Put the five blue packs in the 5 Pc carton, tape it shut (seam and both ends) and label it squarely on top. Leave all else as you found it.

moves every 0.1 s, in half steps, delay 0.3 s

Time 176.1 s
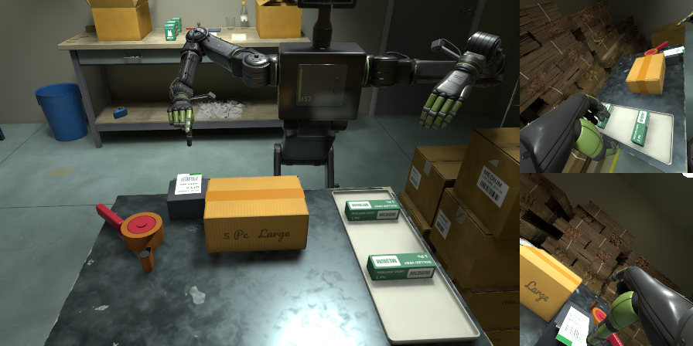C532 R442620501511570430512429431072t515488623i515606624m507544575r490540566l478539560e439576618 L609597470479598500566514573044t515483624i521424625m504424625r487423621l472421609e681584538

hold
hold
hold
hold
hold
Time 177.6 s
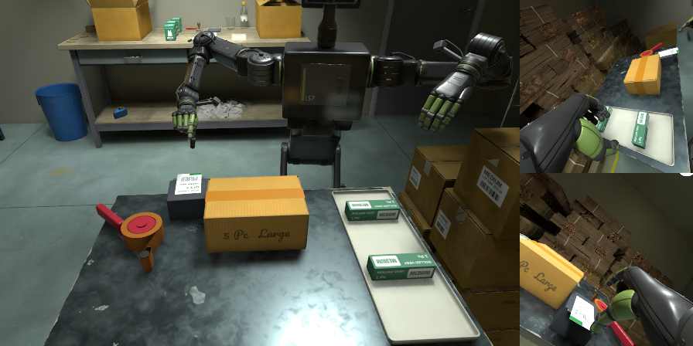C532 R442629506509570429509429430050t515502626i515591626m507544575r490540566l478539560e443581623 L608597468479598502569514571044t515483624i521424625m504424625r487423621l472421609e683584534

R500512500t500511500i500489500
Rt500511500i500495500
Rt500511500i500496500
Rt500510500
Rt501504499i501491498m500500499r500500499l501500499
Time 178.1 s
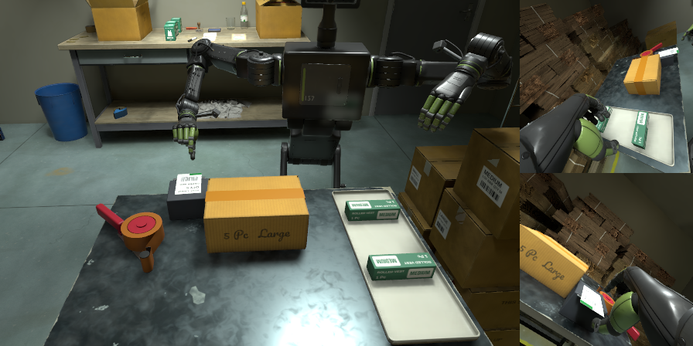C532 R441638506509571430508429430034t515510624i515574625m507544575r490540566l478539560e441587621 L607597468479598502569514571044t515483624i521424625m504424625r487423621l472421609e683584534

Rt500503500i500499500m499500500l501500500
R502506492i500499500
R505516480t500507499i500497499m500500499r500500499l500501499
R508526467500502502500t500503500i500500501m501500500r500500501l500501500
R509536455t500505499i500496499m500500499r501500500
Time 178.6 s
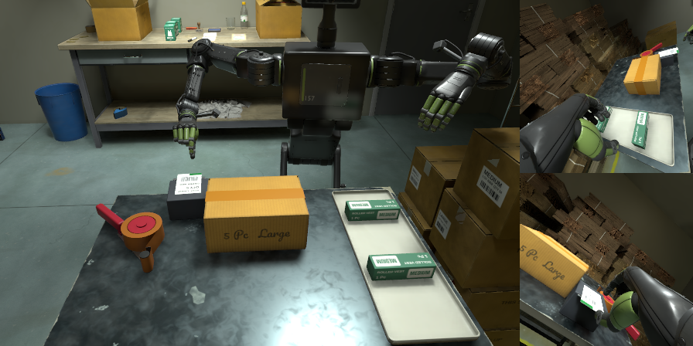C532 R441638506509571430508429430019t515521624i516567624m506544574r490540566l479539559e441587621 L607597468479598502569514571044t515483624i521424625m504424625r487423621l472421609e683584534

R509534453t500498501i500503501m500500501r500500501l500500501
R506524462t500499500i500501500
R505514474
R503508482
R501502490
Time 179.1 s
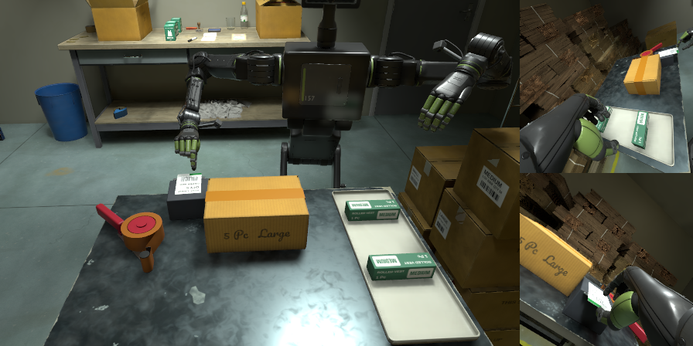C532 R443646497508571430508429430014t515526624i516566625m506544574r490540566l479540560e437600616 L607597468479598502569514571044t515483624i521424625m504424625r487423621l472421609e683584534

hold
hold
Rt500504500i500496500
hold
hold
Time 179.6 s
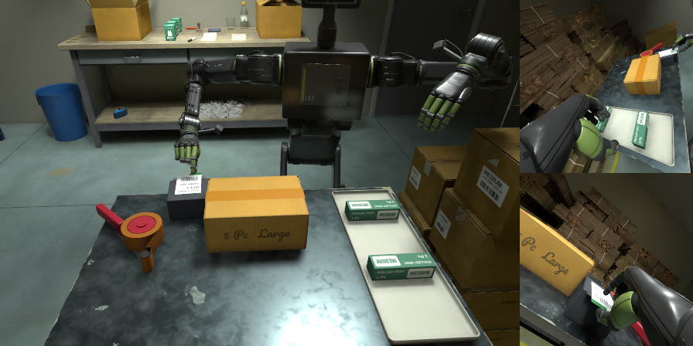C532 R444648493508571430508429430016t515525624i516568625m506544574r490540566l478539560e436605613 L607597468479598502569514571044t515483624i521424625m504424625r487423621l472421609e683584534

R500500498t500503500i500496500
Rt500503500i500496500
Ri500496500
Rt500503500i500495500
Rt499503500i500496500
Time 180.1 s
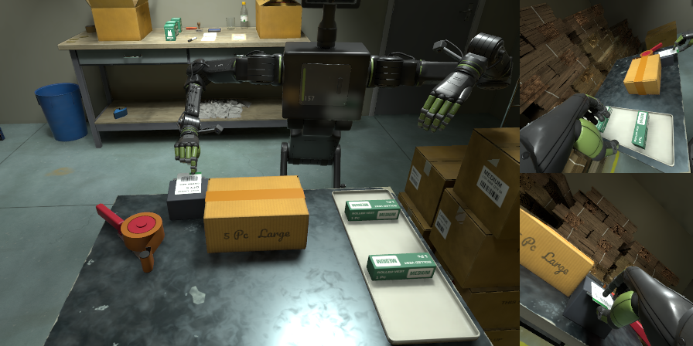C532 R444648493508571430508429430009t515529624i516563625m506544574r490540566l478539560e436605613 L607597468479598502569514571044t515483624i521424625m504424625r487423621l472421609e683584534

Ri500495500
Rt500503500i501495500
Rt500503500i500495500
Rt500503501i500495500
Rt500504501
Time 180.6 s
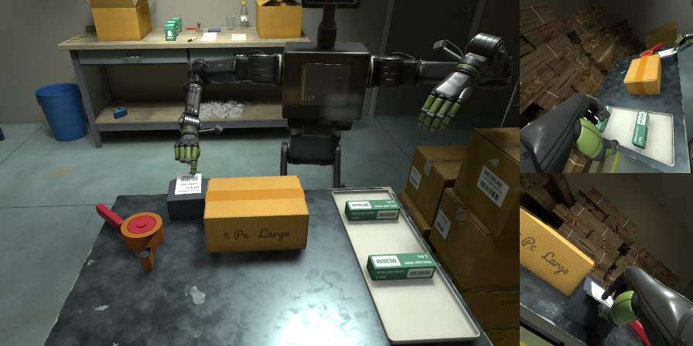C532 R444648493508571430508429430002t515533624i516557626m506544574r490540566l478539560e436605613 L607597468479598502569514571044t515483624i521424625m504424625r487423621l472421609e683584534

Rt500502500
Rt501509496i502491496m500500498r500500498l501500498
Rt502515494i503484493m500500497r500500497
Rt502516493i503483492l501500497
Rt502514495i503482493m500500497r500500497
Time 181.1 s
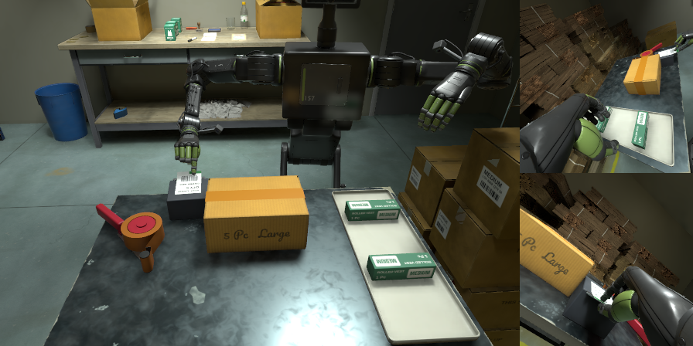C532 R444648493508571430508429430000t515536625i516553626m506544574r490540566l478539560e436605613 L607597468479598501569514571044t515483624i521424625m504424625r487423621l472421609e683584534

Rm500500497r500500497l501500497
Rm500500497
Rm500500497r500500497l500500498
R500502502m500500497r500500497l500500498
R500496502m500500497l500500498
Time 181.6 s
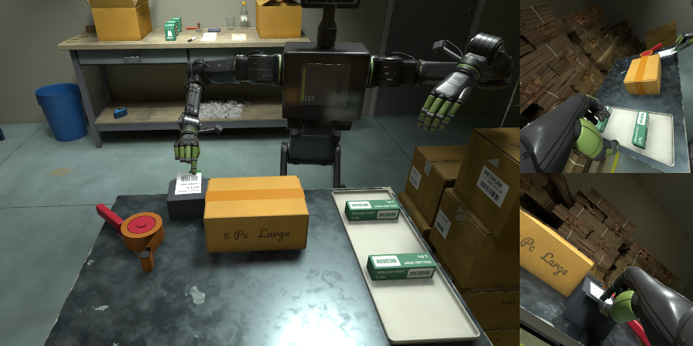C532 R444648493508570429508429430000t515539623i518552626m506544570r490540562l479540556e436605613 L607597468479598502569514571044t515483624i521424625m504424625r487423621l472421609e683584534

R500484504m500500497r500501497l500501498
R499464512
R499444518i503483492m500501498l500501498
R499424522
R499412520500498498500t503512495i502486493m500501498r500501499l500501499
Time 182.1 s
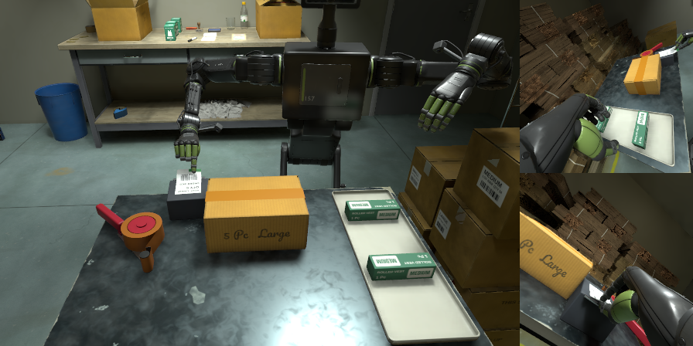C532 R444645493508571430508429430000t515540623i517550625m506544565r490540558l479540553e436604613 L607597468479598502569514571044t515483624i521424625m504424625r487423621l472421609e683584534

R506414506500490496500
R517424487498482494500
R528438462498470492500t503512496i498486494r499502499
R535450442495460490500
R542462431495454488500t504510497i498489495
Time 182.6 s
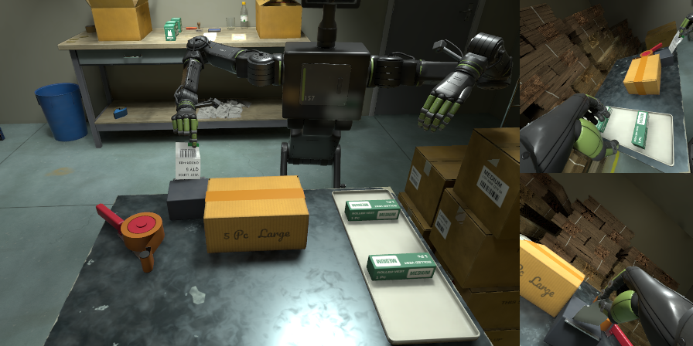C532 R445624497512571431511429430000t515541622i523547624m506545563r490541556l478541551e437583617 L608597468479598501569514571044t515483624i521424625m504424625r487423621l472421609e683584534

R542472429495452486500
R540482434495452486500
R539492438495452488500t508512496
R539498440497452488500
R539502440497452486500
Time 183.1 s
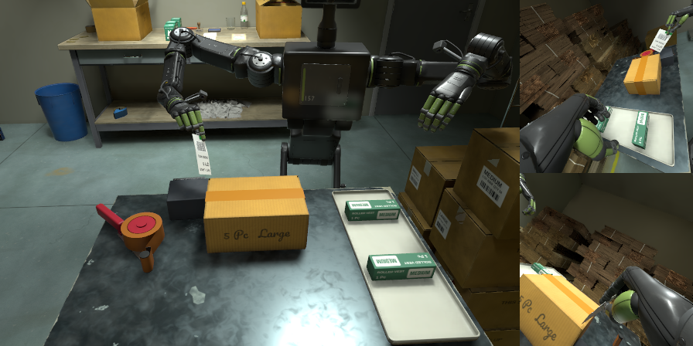C532 R456613482546566440530425441000t509541622i517546624m506545562r490543556l478542551e426572594 L607597468479598502569514571044t515483624i521424625m504424625r487423621l472421609e683584534

R539504438497452486500
R539506438495452488500
R541504440495452488500e526586364
R543504439497454488500e542564361
R541502444497456490500
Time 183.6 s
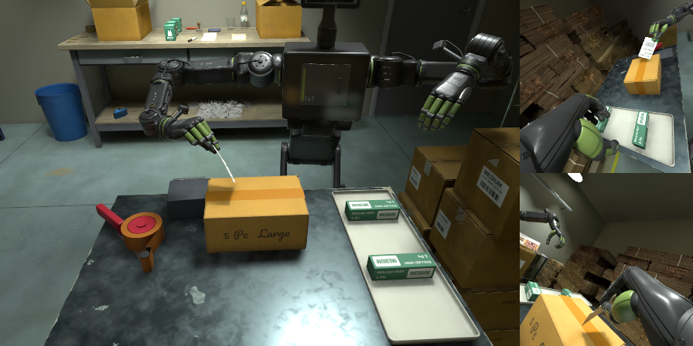C532 R468613466575557467544419461000t509542622i518546624m506545562r490543556l478542551e418592565 L607597468479598502569514571044t515483624i521424625m504424625r487423621l472421609e683584534

R537504452497460490500
R528502466500470494500
R517500481500480496500
R508496494
R502498500
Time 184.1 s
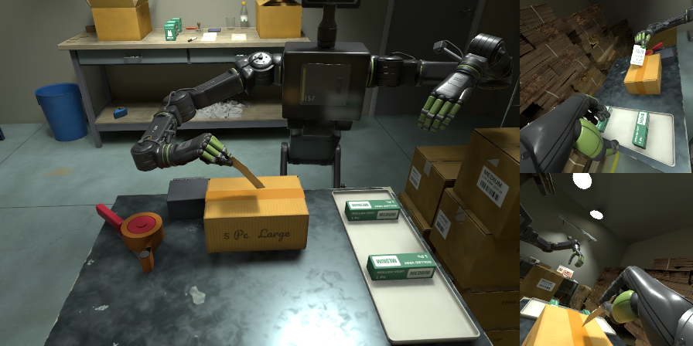C532 R478614452588548500547414483000t509542622i518546624m506545562r490543556l478542551e431609529 L607597467479598502569513571044t515483624i521424625m504424625r487423621l472421609e683583534

hold
hold
hold
hold
R502496504
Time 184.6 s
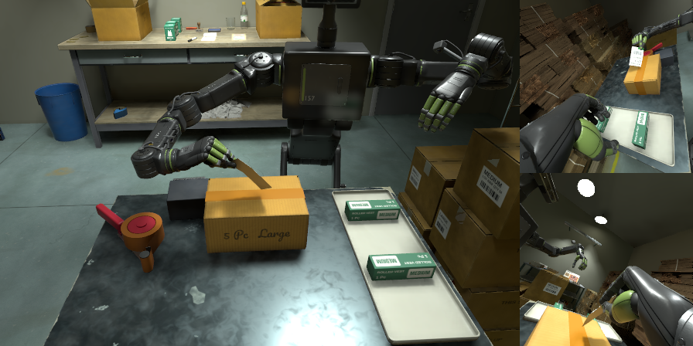C532 R479614451588547505547413486000t509542622i518546624m506545562r490543556l478542551e436610521 L607597468479598502569514571044t515483624i521424625m504424625r487423621l472421609e683583534

R502496506
hold
hold
hold
R500500502t508509497i501493497
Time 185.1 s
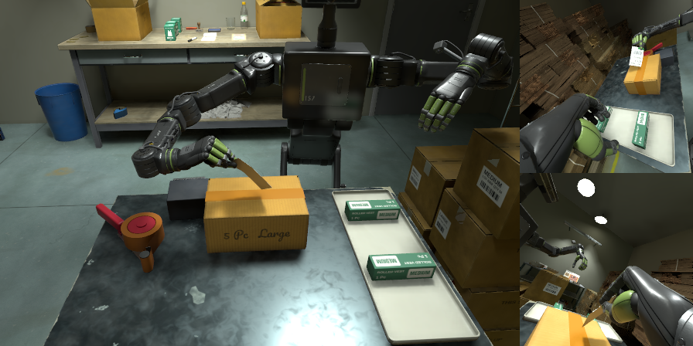C532 R480614451588547505547413486000t509542622i518546624m506545562r490543556l478542551e436610521 L607597467479598502569514571044t515483624i521424625m504424625r487423621l472421609e683583534

Rt508507498i501495498
R500500502t508505499i501496499
R500500502t508504499i501497499
Rt507503500i500497499
R500500504i500498499m500500501
Rt507502500r500500501
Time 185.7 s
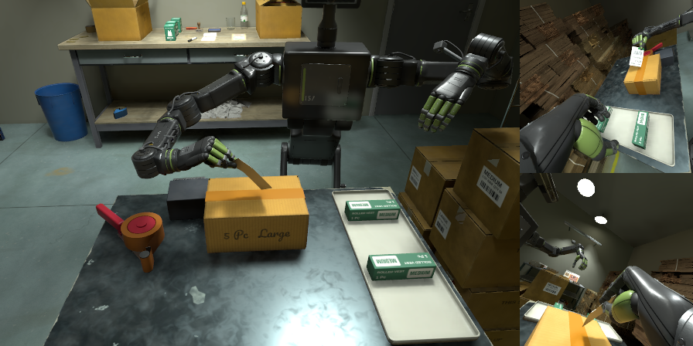C532 R480615451588547504547413486000t510542622i518547624m506545562r490543556l478542551e436610521 L607597467479598502569514571044t515483624i521424625m504424625r487423621l472421609e683583534

R500498502i500498499m500500502l501500501
Ri499500500
Rt506504499r500499501
Rt506503499i499501500m500499501r500499501l500499501
R500498502t506502500i500501500m500499502r500499502
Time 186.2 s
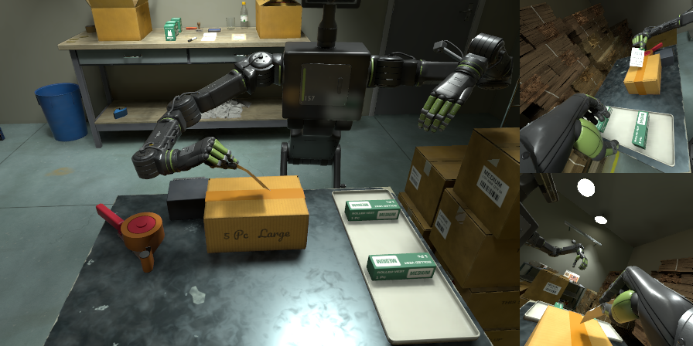C532 R480615451588547504547413486000t510539623i518546624m506545564r490543557l478542552e436610521 L607597467479598502569514571044t515483624i521424625m504424625r487423621l472421609e683583534

R500500502t506501500l500499502
Ri500502501m500500502r500500502
Rt505501500m500500502l501500502
Rm500500502r500500502
Rm500500502
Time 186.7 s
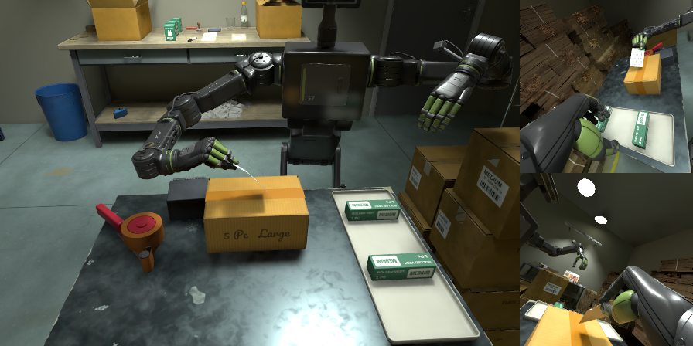C532 R480615451588547504547413486000t510539623i518547624m506544566r490542559l478540553e436610521 L607597467479598502569514571044t515483624i521424625m504424625r487423621l472421609e683583534

R500500502t502501500r500499501l500499501
Rr500499501
Rt501501500m500500501
hold
hold
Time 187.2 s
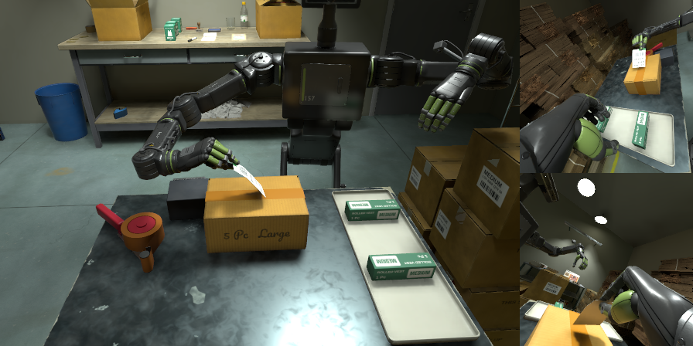C532 R480615451588547504547413486000t513538624i517549625m506544569r490541561l478540555e436610521 L607597467479598502569514571044t515483624i521424625m504424625r487423621l472421609e683583534

R500500504502500500500
R500504504506502500500
R500508504510506501500
R500510506514508501500
R500510506516508501500
R502512506516508501500
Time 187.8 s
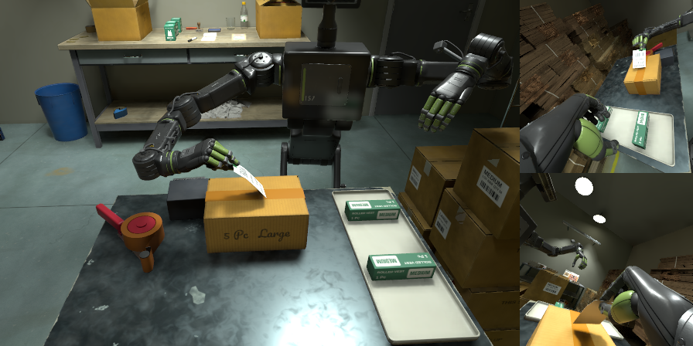C532 R480616451588547505547413483000t513538624i517550625m506544570r490541562l478539556e436610522 L608597467479598502569514571044t515483624i521424625m504424625r487423621l472421609e683583534

R500516504512508501500r500500501l501500501
R500522504508506504500
R502526504504502506500
R504530502501500510500
R504530502499500516500
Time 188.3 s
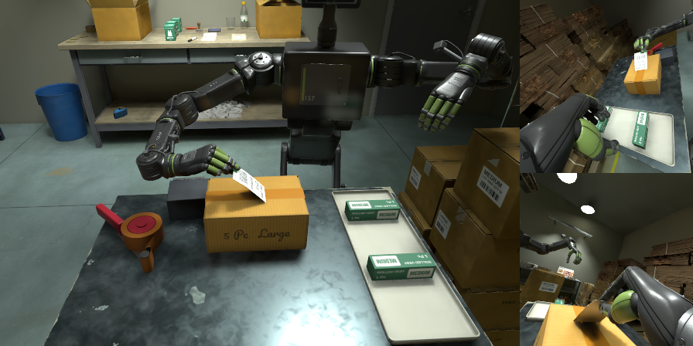C532 R480621452588548505547417468000t513538624i517550625m506544570r490541562l479539556e433611526 L607597467479598502569514571044t515483624i521424625m504424625r487423621l472421609e683583534

R504526502497500518500
R502518504497500516500
R502510504499500512500
hold
R500500502500500502500
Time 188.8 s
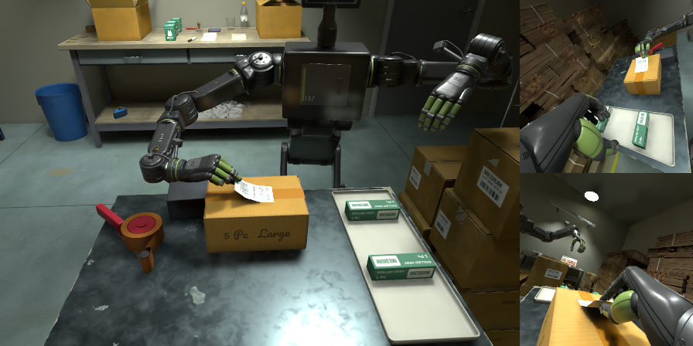C532 R481629452581558505556424468000t513538624i517550625m506544570r490541562l479539557e432611527 L607597467479598502569514571044t515483624i521424625m504424625r487423621l472421609e683583534

R500498500
hold
hold
hold
Rt501500500
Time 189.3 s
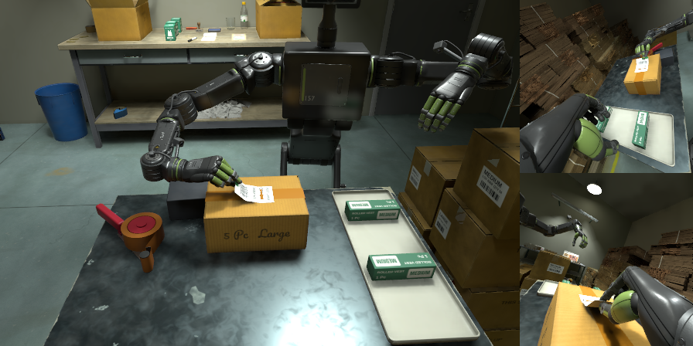C532 R481631452579561505559426467000t513538624i517550625m506544570r490541562l479539557e432610527 L607597467479598502569514571044t515483624i521424625m504424625r487423621l472421609e683583534

Rt501500500
Rt500498500i500502501
Rt500496500i499505501
Rt500489500i498516500m500500501r500500501l500500501
Rt502478500i498521501m500500503r500500502l500500502
Rt502478500i498517500m500500503
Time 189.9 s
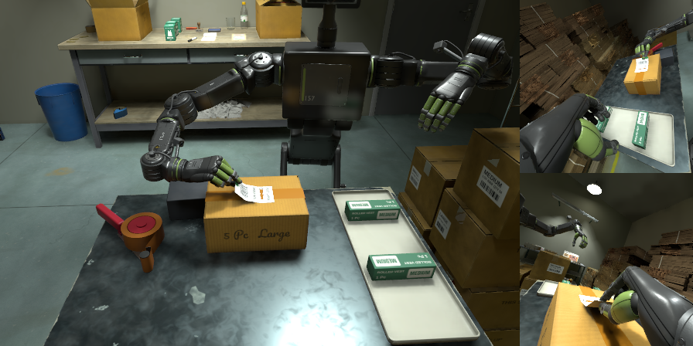C532 R481630452579561505559426468000t513537624i517550625m506544570r490541562l479539557e432610527 L607597467479598502569514571044t515483624i521424625m504424625r487423621l472421609e683583534

Rt503481499r500500502l500500502
Rt505487499m500500502
hold
R492498504t503495500r500499501
R486498503t501499501
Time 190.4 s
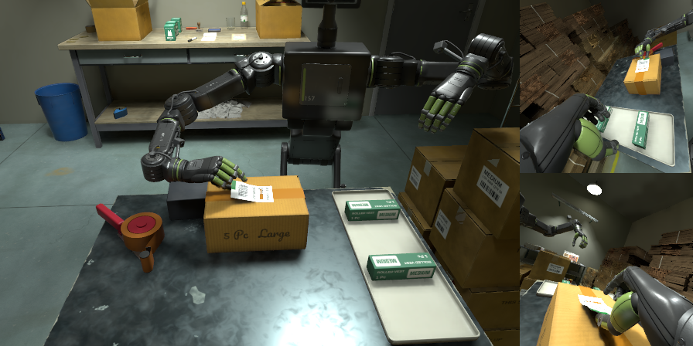C532 R481631452579561505559426468028t513514623i515571626m506544573r490541565l478539559e432610527 L608597467479598502569514571044t515483624i521424625m504424625r487423621l472421609e683583534

R476496499500500502500t500501501
R464490498500500506500t499502501
R460482498500500508500t498503501
R466478500499500510500t498505501
R478482501498500508500t498505501
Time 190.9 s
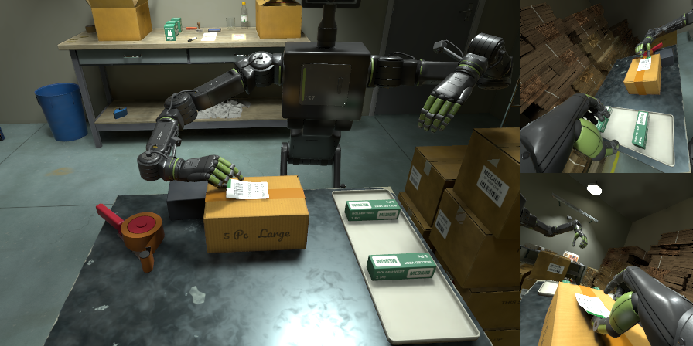C532 R478630452579562504560427467033t517510624i515571626m507544574r490540566l478539559e432610527 L607597467479598502569514571044t515483624i521424625m504424625r487423621l472421609e683583534

Rt499505500
hold
Rt500503500
Rt500502500
R500496502
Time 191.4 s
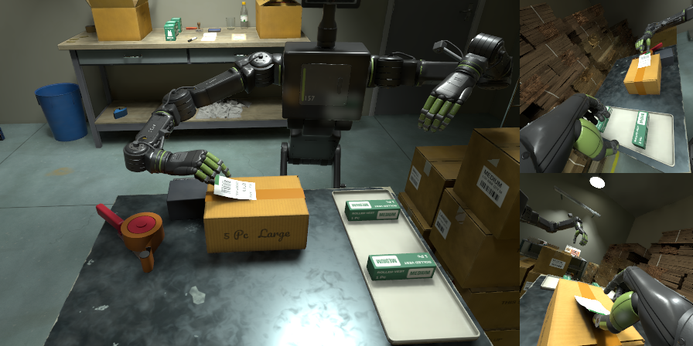C532 R470627452574567504564430468026t515517625i515571626m507544574r490540566l478539559e432606526 L607597468479598502569514571044t515483624i521424625m504424625r487423621l472421609e683583534

hold
hold
R504500502 L484502499500496498500t500495500i500504500m500505500r500505500l501505500
R508500502498500500500t499500499 L466506494500490498500t500494500
R514502501496500500500t499499499 L437510488502484496500i500504500m500505500r500505500l500505500
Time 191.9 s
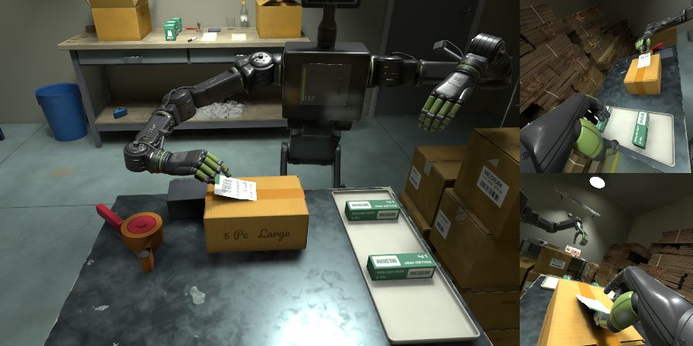C532 R470627452574567504564430468024t515519625i515571626m507544574r490540566l478539559e432606526 L607597467479598502569514571044t515483624i521424625m504424625r487423621l472421609e683583534

R518504501494500500500 L415514483502478494500t500496500i500504500m500504500r500503500l500504500
R520506501494500500500t500499500 L401518482502476494500t500494499m500502499
R522506501494500498500 L397520480504474494500t500499500m500501500
R522504501494500498500 L395518480504472492500t500493499i500503500m500503500e422464400
R524504501494500500500 L393518480502472492500t500502500i500499500m500499500e410460405
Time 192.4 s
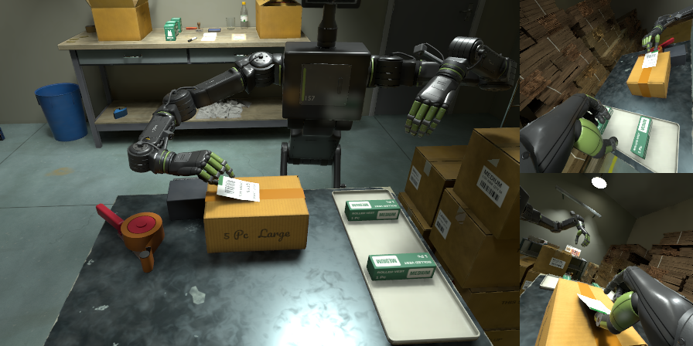C532 R473627451574567502564430470024t514518624i515571626m507544574r490540566l478539559e431607527 L595600465482598500561511578033t515477624i521429625m504429625r487429621l472427609e678581523

R522504503494500500500 L395518480502472494500i501500500m499500500
R520504503494500500500 L397518480502472494500i500499500m500499500
R516502501496500500500 L395518480502472494500
R512500501t501499501 L395520480502472494500
R506498502498500500500 L395520480504474492500
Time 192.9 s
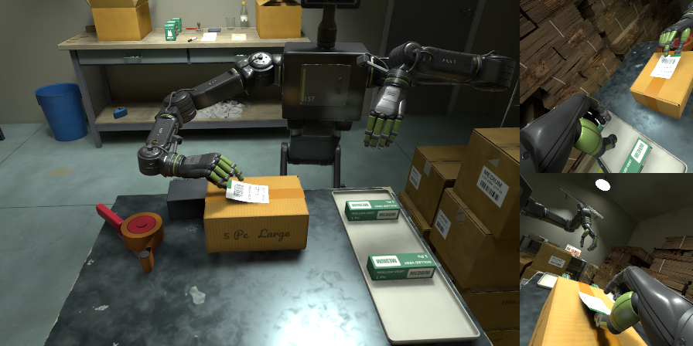C532 R479629451574567499564428474025t514518624i515571626m507544574r490540566l478539559e431609528 L566606458490600500540504591029t515474624i521431625m504431625r487430621l473428609e656573497

R504498502 L397522482504474492500e364484468
L399528486502478494500
Rt500501500 L401532488500484496500
L405542491500492500500
L408550495500496500500
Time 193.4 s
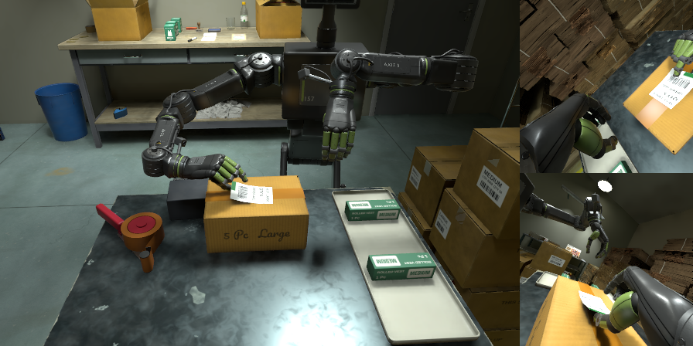C532 R481630451574567497564427475026t515517625i515571626m507544574r490540566l478539559e431609528 L538612452498600500516500599030t515476624i521431625m504431625r487430621l473428609e621567482

Rt500501499 L414552497
L420546499e414548509
L442536497
L464524500
Rt500499500 L484510501
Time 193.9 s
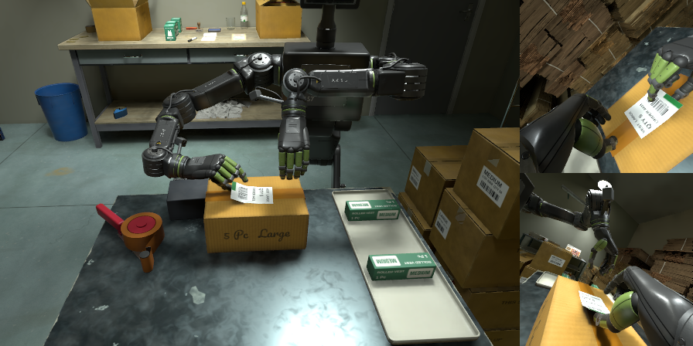C532 R481630451574567497564427475025t515518625i515571626m507544574r490540566l478539559e431610528 L511624449501600501507499600030t515476624i521431625m504431625r487430621l473428609e591574481

hold
hold
hold
hold
hold
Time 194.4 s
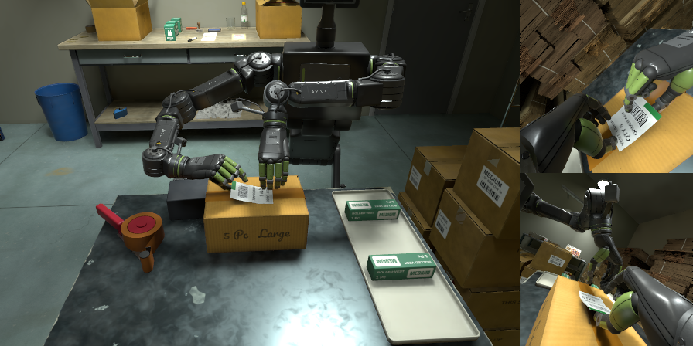C532 R481630451574567497564427475025t515518624i515571626m507544574r490540566l478539559e431609528 L501630449500600500508500600030t515476624i521431625m504431625r487430621l473428609e581579483

R504496504 L506498502
hold
Rt500499501
L502496502
hold
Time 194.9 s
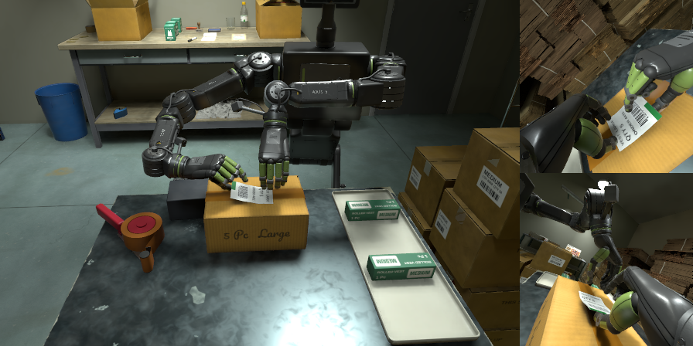C532 R482630451574567497564427475025t515518624i515571626m507544574r490540566l478539559e431609528 L502630449500600500508500600030t515476624i521431625m504431625r487430621l473428609e582579483

hold
L502500502
R502498500500498500500 L502504502
Rt501500499 L502510500
R502496500500496500500 L502514498
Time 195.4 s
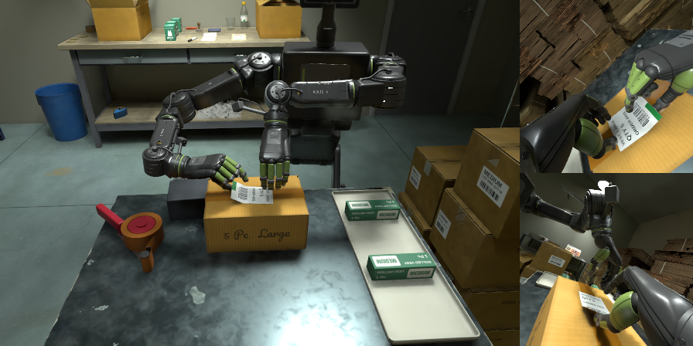C532 R482630451574567497564427475026t515517625i515571626m507544574r490540566l478539559e431609528 L502630448500600500508500600030t515476624i521431625m504431625r487430621l473428609e582579483

R502496498500496500500 L500516498
R502498498500496500500 L500516500
R502498498500496500500t499501500 L502512500
R502496500500496500500 L502506500
R502496500500496500500
